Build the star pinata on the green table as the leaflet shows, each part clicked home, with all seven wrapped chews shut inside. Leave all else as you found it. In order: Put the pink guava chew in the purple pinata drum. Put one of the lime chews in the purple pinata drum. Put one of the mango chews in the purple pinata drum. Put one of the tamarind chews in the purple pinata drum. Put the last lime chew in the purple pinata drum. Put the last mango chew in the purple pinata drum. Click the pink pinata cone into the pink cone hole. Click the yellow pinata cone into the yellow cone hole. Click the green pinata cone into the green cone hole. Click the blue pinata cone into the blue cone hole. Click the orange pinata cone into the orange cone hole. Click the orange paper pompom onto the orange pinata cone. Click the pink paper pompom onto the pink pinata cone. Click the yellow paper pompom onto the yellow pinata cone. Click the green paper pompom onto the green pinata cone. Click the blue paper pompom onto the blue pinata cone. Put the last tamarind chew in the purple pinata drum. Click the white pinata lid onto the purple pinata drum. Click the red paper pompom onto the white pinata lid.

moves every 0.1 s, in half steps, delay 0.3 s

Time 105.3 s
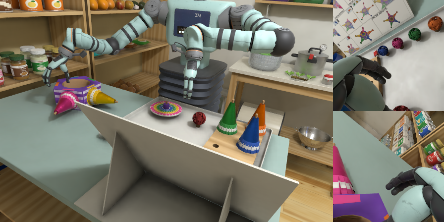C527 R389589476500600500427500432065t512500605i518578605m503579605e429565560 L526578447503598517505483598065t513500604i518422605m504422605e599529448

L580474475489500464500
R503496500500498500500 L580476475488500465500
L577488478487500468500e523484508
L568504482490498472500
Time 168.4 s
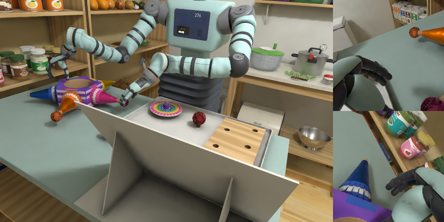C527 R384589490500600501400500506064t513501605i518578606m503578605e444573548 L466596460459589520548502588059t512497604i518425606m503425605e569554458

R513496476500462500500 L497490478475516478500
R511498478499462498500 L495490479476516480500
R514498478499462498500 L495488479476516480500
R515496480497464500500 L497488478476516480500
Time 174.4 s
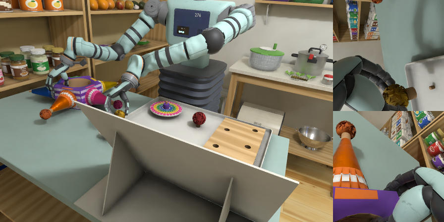C527 R388598479500600500419500441036t511514604i518562605m503563605e437572558 L463595429522576439593501536035t512486605i518439606m503438605e544532461

R493496522501534502500 L513446522525482522500m500504499
R494496523501536502500 L516468526528482522500
R498496521500536500500 L517484527527482520500t500492499
R499496523500534500500e510500486 L516492530525482522500
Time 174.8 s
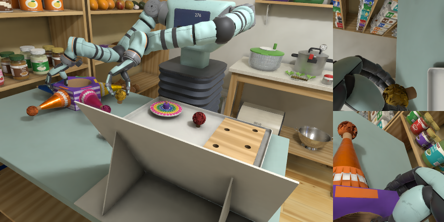C527 R385598483500600500406500465036t511514604i518562605m503563605e439574556 L464576432517587454588507546035t512486605i518439605m503438605e550522456

R500496522501534502500e510500486 L517496532525484522500t500493499i500504499
R502496523501536502500 L517496532525484522500t500494499i500503499
R503496525500536500500 L517498532525482522500
R504496524500534500500 L517498532527482520500
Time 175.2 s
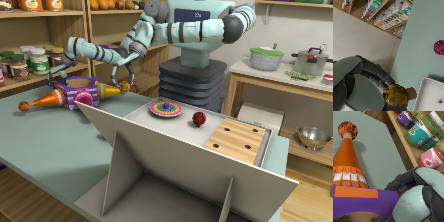C527 R384598487501600500401501487036t512514604i518562605m503563605e442575554 L466572437508596472581511558034t512486605i518440605m503438605e556522453

R506496523500534500500t504507499 L517498532527484520500m501503500
R506498523503534500500 L517498532525484522500
R507498517503528500500 L517498532525484522500
R508496511500520500500 L517498532525484522500
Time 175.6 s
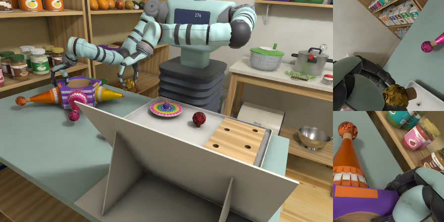C527 R383598493500600499401500517036t512514604i518562605m503563605e446576550 L469572446492599493569511571034t512486605i518440605m503439605e563525451

R505496507500510500500 L516498533525484522500e528520498
R502498503 L516500533525482522500e528520498
L516500533525482522500e527528500
L517506532525484522500
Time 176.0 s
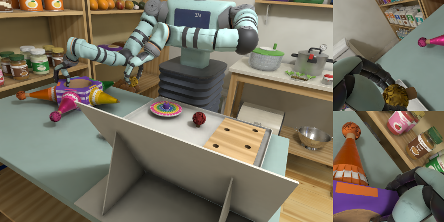C527 R384598497500600500407500537035t513514604i518562605m503563605e450576546 L472572453475596510558507581035t512486604i518440605m504438606e570530449

L516520530525484522500
L514536527525484522500
L512560521525484522500
L509582516524484520500
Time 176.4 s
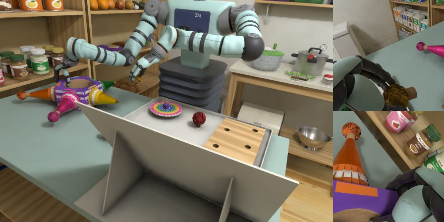C527 R384598497500600500407500538035t513514604i518562605m503563605e450576546 L475573460457587523546499589035t512486604i518440605m504438606e576536450

L501594516521486517500
L493594515516490516500t500493499m500504498e510572542
L476576514510494510500t500492499e485552535
L463552516t501491499i499504500e465534530
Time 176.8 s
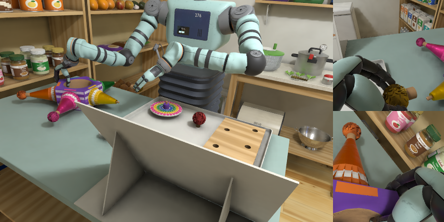C527 R384599497500600500407500538035t513514604i518562605m503563605e450576546 L476586465441574532536488593034t512486604i518440605m504438606e583552455

L464530515500498500500m500504499e461520520
L471512511
L485502506t500493499
Lt500494499i500503499
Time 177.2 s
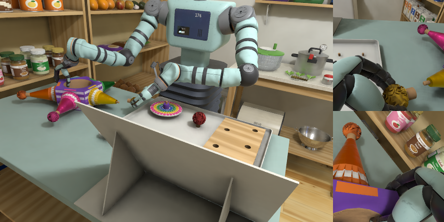C527 R384598497500600500407500538035t513514604i518562605m503563605e450576546 L471602468434566536532482593034t512486604i518440605m504438605e581564463

L501496502
hold
Rt501507500m501498500
hold
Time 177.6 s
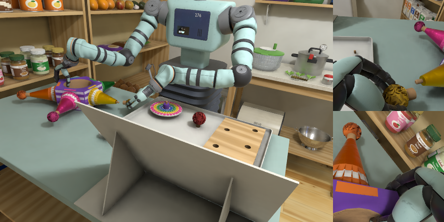C527 R384599497500600500407500538035t514514604i518562605m503563605e450576546 L467604470434567535532482593034t513486604i518440606m503438605e577566464

hold
L500498500
hold
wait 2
L498496497501502504500
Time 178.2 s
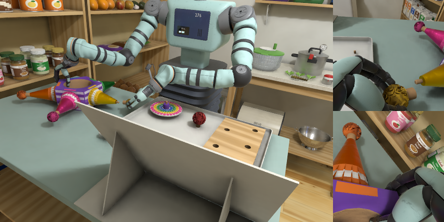C527 R384598497500600500407500538035t513514605i518562605m504563605e450576546 L467604470434567535532482593034t513486604i518440605m503439605e576566464

L494496492
L494496487501504504500
L492496489502504506500
L493498490503504505500
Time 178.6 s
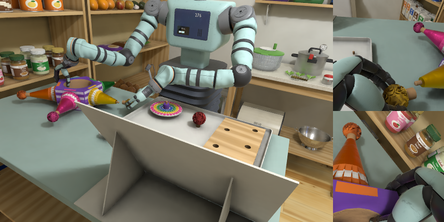C527 R384598497500600500407500538035t513514605i518562605m504563605e450576546 L466604469433566536533483593034t513486604i518440605m503439605e576566464

L495496493
hold
hold
hold
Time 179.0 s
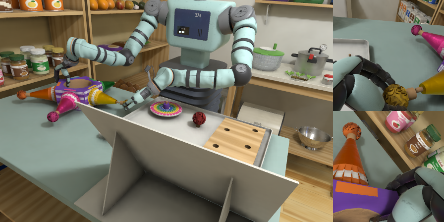C527 R384598497500600500407500538035t513514605i518562605m504563605e450576546 L464604467433563539536482592035t513486604i518440605m503439605e576564464

L501498502
L498500501500502503500
L497498502
L497496502500500500500
L497496502
L495498503
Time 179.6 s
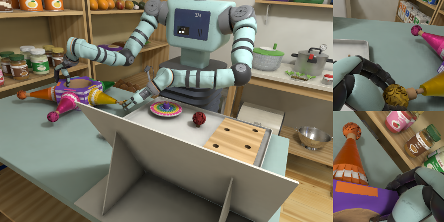C527 R384598497500600500407500538035t513514605i518562605m504563605e450576546 L464604466432562539537483591035t513486604i518440605m503439605e575564463

Rt500507499i499495500 L495498503
L496498505
L496496505t499493499
L498496504
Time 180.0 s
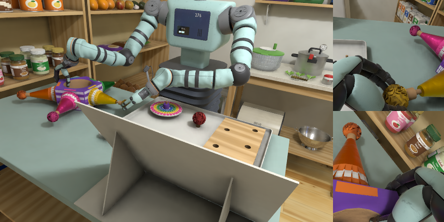C527 R384598497500600500407500538035t513514605i518562605m504563605e450576546 L463604467432562539537482591035t513486604i518440605m503439605e574564464

hold
hold
Rt501509499i499494499m500497499 L492498506t500492499
Rt501514497i499491498m500496498 L483498507t500488498i500506499m500505498
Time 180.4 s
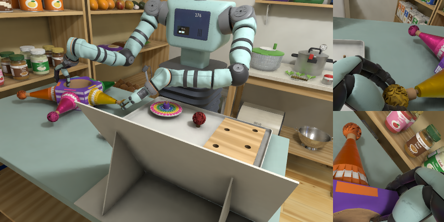C527 R384598497500600500408500538035t513514605i518562606m504563605e450576546 L461604467432562539537482591035t512486604i518440605m503439605e573564464

Rt501515497i499490498m501495499 L483496507
Rm501495499 L489496508
Ri499489498 L493496507t502487498i500506499m500506499
Lt502485498i500507499m501507499
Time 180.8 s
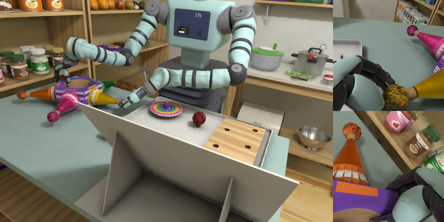C527 R384598497500600500408500538035t513515605i518562606m503563605e450576546 L459605468432562539537482591034t512486604i518440605m503439605e571565465

L496498505t503484497i500508498
hold
Rt501509498i499491498m500495498 L500498503t502488498i499506499m500506498e497492495
R504496499t500503500i500497500m500498500 L513492498t501496500i500502500m500502500
R504492499t500499500i500501500m500501500 L529486492t500501500i500499500m500499500
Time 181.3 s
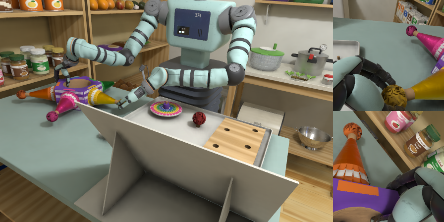C527 R384598497500600500408500538034t513517604i518563606m503564605e450576546 L458604468432563539537483591033t510485604i518440605m503438605e570565465

R503480500i500502500m500502500 L542472480497502495500t499501500i500499500m500499500
R503466500t500499500i500503500m500503500 L548462471490506490500t499503500i500497500m500497500
R502452499500496500500t500499500i500503500m500503500 L538470466485508481500t500507500i500490500m500492500
R501450494500490500500t500495500i500505500m500505500e487486492 L522482465481510477500t501512500i500486500m500488500
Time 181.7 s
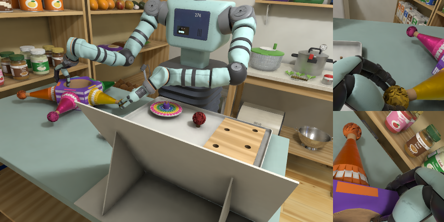C527 R384598497500600500408500538036t512514605i518563606m503564605e450576546 L461603468432562539537483591033t511485604i518441605m503438605e572563464

R498468487500480500500t500490500i500510500m500510500 L515486465479512473500t502509500
R496488481500472500500t500488500i500511500m500511500 L515486465476512473500e482440474
R498496477500466500500m500507500 L513486466477512474500i499498500
R500498476500464500500 L513488466479510473500
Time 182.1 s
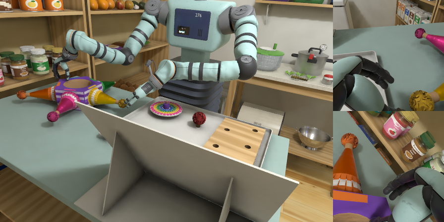C527 R385590496500600500406500535042t512512605i518567606m503568605e449574544 L469598460443574535540487591048t511492604i518431605m503430606e576554457

R500496476498464501500 L516488467479510473500
R503496476498464501500 L514488468477512474500
R506496477499462498500 L514488468477510474500
R507496475499462498500 L514488468477510474500
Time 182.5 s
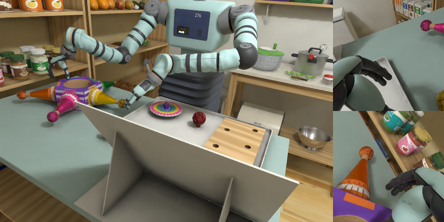C527 R384589491500600501401500511064t512501605i518578606m503578605e445573547 L472596452462589525546494589059t513497604i518425605m503425605e572542452

R508496477498464501500 L514488468476510473500
R510496476498464501500 L514488468478510472500
R511498478499464498500e479490515 L514490468479512473500
R512498479499464498500 L514490468477512474500
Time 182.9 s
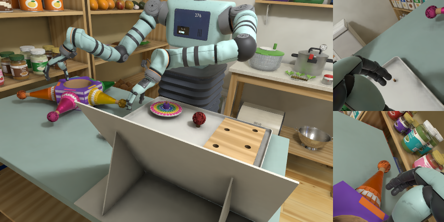C527 R384589485500600501402500483065t512500605i518578606m503578605e441572550 L475595444482598511552500585059t513497604i517425605m503425605e569535451

R513498481499464498500 L514490468477510474500e476476504
R517498483499464498500 L514490468477510474500
R520498486498464501500 L514490468477510474500
R518498487498466501500 L515492470477510474500
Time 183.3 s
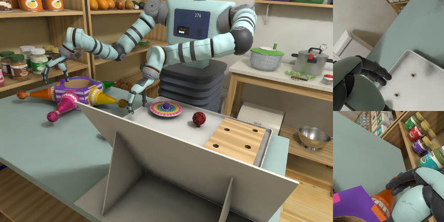C527 R386589480500600501410500456065t512500605i518578606m503578605e438571553 L479593436502600495560503580059t513497604i517425605m503425605e564530451

R515498487499472498500 L515492470477510474500
R515498490499476498500 L514492468477512474500
R511496492500480500500 L516492467477512474500
R509496496500486500500 L517492469478510476500
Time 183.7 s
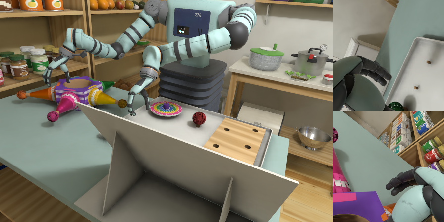C527 R390589476499600500425500434065t512500605i518578606m503578605e435570556 L482592428521595477567503575059t513497604i517425605m503425605e560526452

R506496498 L517496469478510476500
L515504472480510478500
L515520480487506485500
L511530485494502492500
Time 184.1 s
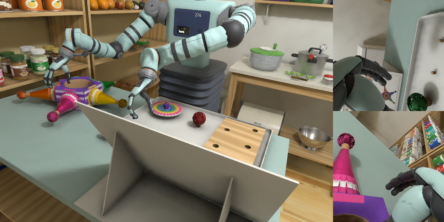C527 R392590474500600500436500423065t512500605i518578606m503578605e434569556 L486591420535584460573502568059t513497604i517425605m503425605e557525453

L507522493
Le494502502
hold
hold
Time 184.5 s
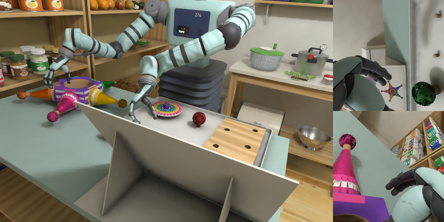C527 R392590474500600500436500423065t512500605i518578606m503578605e434569556 L488595414543575449577499564059t513497604i517425605m503425605e555528454

R501508502t500502500i500499500m500497500 L506508498498500501500t500496500i500503500m500503500
R501522502500498500500t500505500i500497500m500495500 L509522496t500494500i500505500m500505500
R501526502 L508528494t500494500i500505500m500505500
R501526502t500505500i500497500m500495500 L508530494t500495500i500505500m500505500
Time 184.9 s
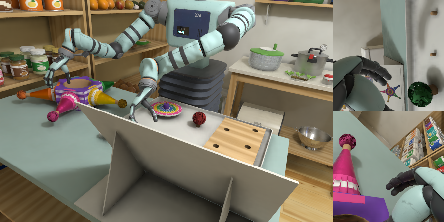C527 R392590474500600500436500423065t512500605i518578606m503578605e434569556 L488596414543575449577499564059t513497604i517425605m503425605e554528454

R504522502t500504500i500497500m500495500 L509528496498500501500t500495500i500505500m500505500
R504514502498500501500t500504500i500497500m500495500 L508524497t500495500i500505500m500505500
R502506503t500504500i500497500m500495500 L504518499t500496500i500505500m500505500
Rt500504500i500496500m500495500 L504514502t500496500i500505500m500505500
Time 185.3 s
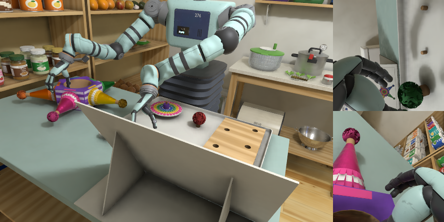C527 R391596474500600500437500422056t512505605i518575606m503573605e435571557 L490602412543574449577500564048t513491604i517431605m503431605e554532455

Rt500504500m500495500 L503506500t500496500i500505500m500505500
R503496500t500504500i500496500m500495500 Lt500496500i500505500m500506500
Rt500504500i500496500m501500500 Lt500499500i500501500m500501500
Rt500504500i500496500 Lt501494499i500502499m500501499
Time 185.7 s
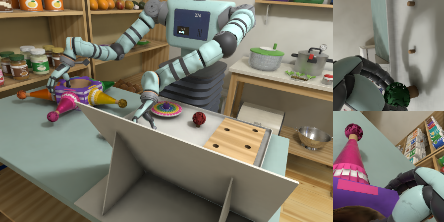C527 R391598474500600500437500422046t512510605i518571606m503566605e436572558 L490607412543574448577500564037t513486604i517437605m503437606e554535456

Rt500504500i500495500 L504498502t501492499i500503499
Rt500504500i500495500 Lt501492499i500504499m500503499
Rt500501500i500499500m500499500
Rt501504499i500497499m500497499
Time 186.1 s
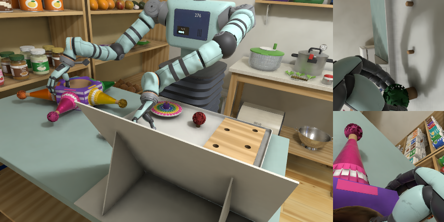C527 R391598474500600500437500422039t513514605i518567606m504565606e436572558 L490607412543574448577500564035t513486605i517439605m503438606e554536457

Rt501506499i500495499m500496499
Rt501507499
R501496502500502500500 L503496500
R498496504500508500500 L503490500
R494496509500516500500 L503482500
R490496514500526500500 L503472500
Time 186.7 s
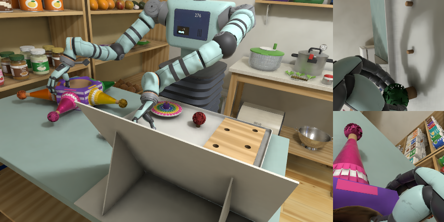C527 R391598474500600500437500422036t513516604i518564605m504564605e436572558 L490607412543574448577501564034t513485604i517439605m503438605e554536456

R485496518500534500500 L504460502e504472492
R485496520501538502500 L502442503502498503500e509460489
R489496522501538502500 L502424503506496508500e516452484
R490496524500538500500 L503410508512494514500
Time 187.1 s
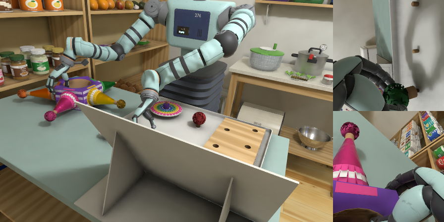C527 R390598476500600500428500430036t512516604i518564605m504564605e436572558 L490604412543574448577501564033t513485604i517439605m503439605e555534456

R490496524500536500500 L501398512517492517500
R493496525501536502500 L498406518520490522500
R494496523501538502500 L497422527521488527500
R496496525501538502500t504507499i499495499 L494446536524486527500
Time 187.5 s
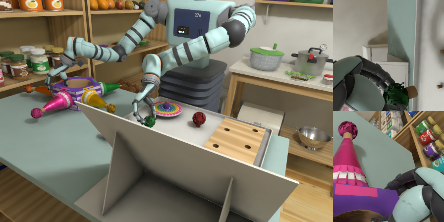C527 R386598480501600499411500453036t511516604i519564605m504564605e439574556 L490589413539579453575502566033t513485604i518439605m503439605e559523452

R497496527501538502500 L493470542524486527500
R498496526500538500500 L492486545524486527500e512494496
R500496524500538500500 L490494548524488527500
R501496526501538502500 L491496550522488528500
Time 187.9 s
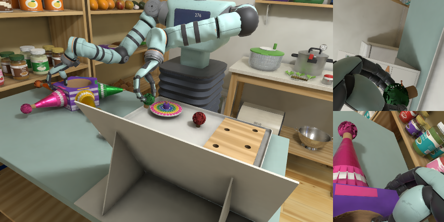C527 R384598486500600500402500480036t511516604i519564605m504564605e442575554 L488573419526592469569505573033t513485604i518439605m503439605e566514449

R504496527501536502500 L493496549524488527500t499493499
R506496525502536499500 L493498549524488527500
R506496525502536499500e512494479 L493496549522488528500
R508498521501530502500e509496484 L491498550524488527500
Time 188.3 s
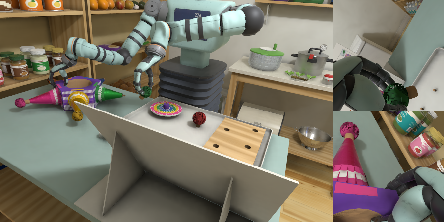C527 R383598491500600499400500508035t512516604i518564605m504564605e447576550 L485572430508599488560505580033t513485604i518439605m503439605e570514448

R508498514501522502500 L490498549524488527500
R504496509500512500500 L492500547524488527500
L491500550524488527500
L491500550521488527500
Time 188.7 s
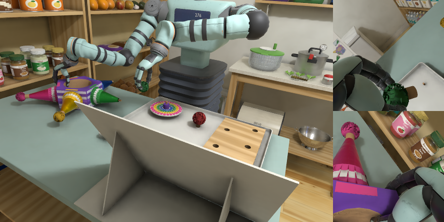C527 R384598496500600500406500533035t513516604i518564605m504564605e450576547 L483572441488599505552502586033t512485604i518439605m503439605e574517447

L493504549521488527500
L493516546522488528500
L493534542524488527500
L494562533524488527500
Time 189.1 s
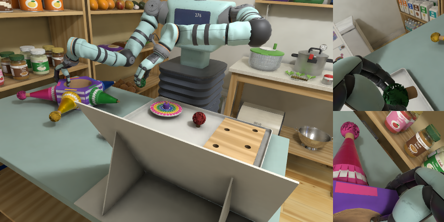C527 R385598497500600500407500538035t513516604i518564605m504564605e451576546 L480572452467592520543496590033t512485604i518439605m503439605e577523447

L497586524521488527500e522594524
L494596519516490523500t502493499m501503499
L490596517513494518500
L475576517508496511500
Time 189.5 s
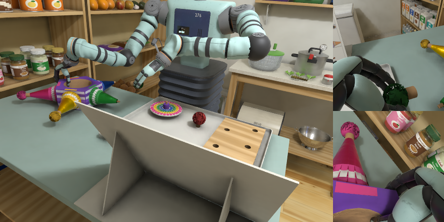C527 R385598497500600500407500538035t513516604i518564605m504564605e451576546 L477580461447579531536488592033t512485604i518439605m503439605e581537449

L464554518503498505500
L463532516e461522520
L472516512e466510511
L486504508e480504507
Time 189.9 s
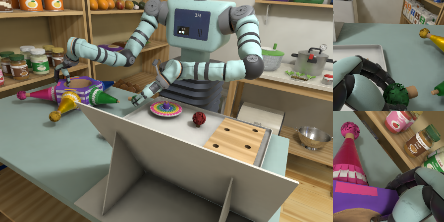C527 R385598497500600500407500538035t513516604i518564605m504564605e451576546 L473599465435567536533483593033t513485604i518439605m504439605e581555457

Le492502503
hold
R503498500
L500496500
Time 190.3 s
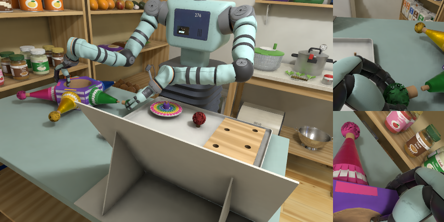C527 R384598497500600500407500538035t513516604i518564605m504564605e451576546 L467604468435567536533482593033t513485604i518439605m504439605e575559460

L496498501499500498500
L491498504498500497500
L491498504498500497500
L492498503498500497500
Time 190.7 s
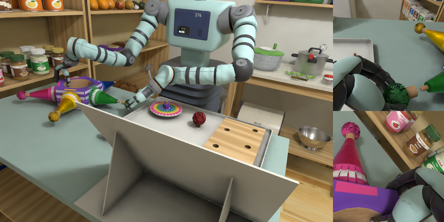C527 R385598497500600500407500538035t513516604i518564605m504564605e451576546 L466604467435567536533483593033t513485604i518439605m504439605e575559460

L495496503
L495496503t499493499
L495498503
L495498503
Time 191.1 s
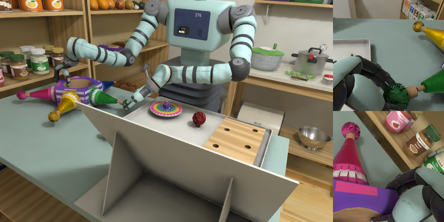C527 R385598497500600500407500538035t513516604i518564605m504564605e451576546 L464605468436569535533483593033t513485604i518439605m504439605e572558460

L495496503
L495496503
hold
L498498504
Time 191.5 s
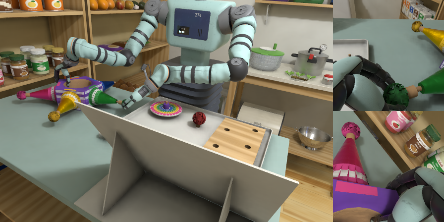C527 R385598497500600500407500538035t513516604i518564605m504564605e451576546 L463605468436569535533483593033t512484604i518439605m504439605e570559461

hold
L501496502
hold
hold
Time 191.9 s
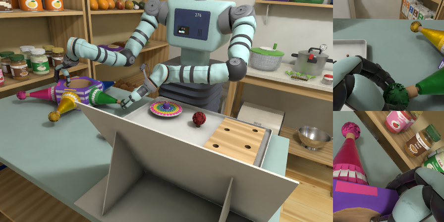C527 R385598497500600500407500538035t513516604i518564605m504564605e451576546 L462605469436569535533483593033t512484604i518439605m504439605e569559461

Rt503509499i499495500 L493498505t501491499i500505500
Rt503514497i499491499m500496499 L486498508t501486498i500509499m500505499
Rt503515497 L485496506t501485497m500506499
Ri499490498m500495499 L487496506i499510498
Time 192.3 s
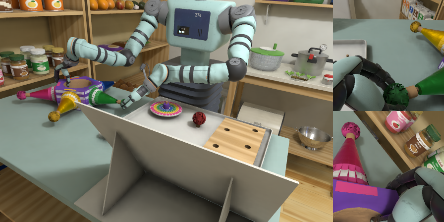C527 R385598497500600500407500538035t513516604i518564605m504564605e451576546 L462605469436569535533483593033t512484604i518439605m504439605e569559461

Ri498489498 Lt502485497m501507499
Ri498488498m501493499 L496498505
L496498505
Le492494499
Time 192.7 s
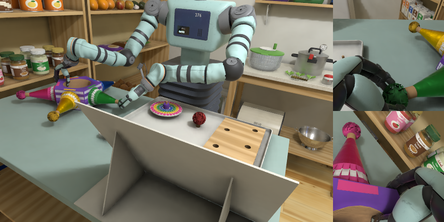C527 R384598498500600500407500538034t513518604i518565605m503565605e451576546 L459605470437569535532483593032t512484604i518439605m503439605e566559462

hold
hold
R504496499t503509499i499491499m500494499 L513492501t502489498i500508499m500505499
R504492499t501503500i500497500m500498500 L531484493t501496500i500503500m500502500
R503480500t500501500i500501500m500501500 L547472477497502495500t499500500i500499500m500499500
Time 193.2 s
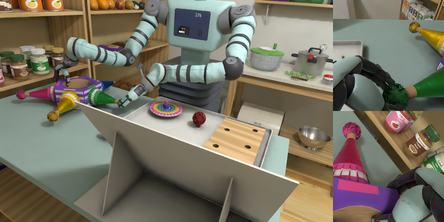C527 R384598498500600500407500538034t513518604i518566606m504565606e451576546 L459605470436569534532483593032t512484604i517439605m503439606e566558462

R503466500t500501499i500503500m500503500 L558464464492504489500t499502500m500497500e540452462
R503452498500496500500t500500499i500503500m500503500 L552470456487506482500t499508500i500492500m500492500
R503450493500490500500t500499500i500503500m500503500 L543480450483510473500t500512500i500488500m500489500
R501468487501480502500t500493500i500506500m500505500 L537484448481510469500t500512500i500487500m500488500
